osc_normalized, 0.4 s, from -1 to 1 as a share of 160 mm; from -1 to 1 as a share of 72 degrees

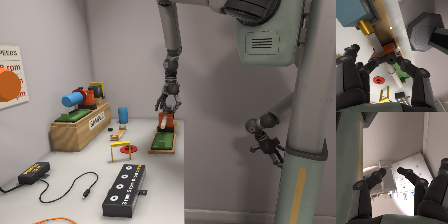R -41 -223 717, -61 -17 -78, 10 -99 14, 25, tips 0 -22 145, 23 102 129, 0 21 146, -23 101 131. L 491 -32 960, 0 0 -100, -100 -3 0, 20, tips 0 19 144, 23 -78 145, 0 -19 146, -23 -78 145. Base. Camera -83 851 1241, 54 -80 -27, -83 -56 -1

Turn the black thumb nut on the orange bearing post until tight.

[0.000, 0.000, 0.000, 0.000, 0.000, 0.000, 0.61, 0.000, 0.000, 0.000, 0.000, 0.000, 0.000, 0.000, 0.000, 0.000, 0.000, 0.000, 0.000, -0.002, -0.003, 0.002, 0.002, -0.002, 0.269, 0.62, 0.000, 0.020, 0.003, 0.000, 0.000, 0.000, 0.000, -0.029, 0.005, 0.000, 0.000, 0.000, 0.000, 0.000, 0.000]
